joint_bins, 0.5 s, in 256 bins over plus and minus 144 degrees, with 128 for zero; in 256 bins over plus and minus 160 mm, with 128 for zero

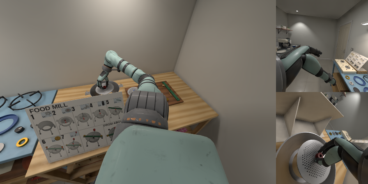R joints -1 64 25 77 135 -117 -34, 330 -563 166, -1 2 -100, 56 83 1, 15, tips 13 25 104, 18 53 105, 3 52 105. L joints 29 123 18 133 -121 70 -72, 391 249 585, 70 -47 -55, -67 -69 -27, 81, tips 13 10 103, 18 -89 104, 3 -89 105. Torso joints 350. Base. Head -80 43. Camera 24 -83 626, 10 -72 -69, -98 -17 3

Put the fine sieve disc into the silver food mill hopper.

128 128 128 128 128 128 128 2 128 128 128 128 128 128 128 128 128 128 128 128 128 128 128 128 255 128 128 128 128 128 128 128 128 128 128 128 128 128 128 128
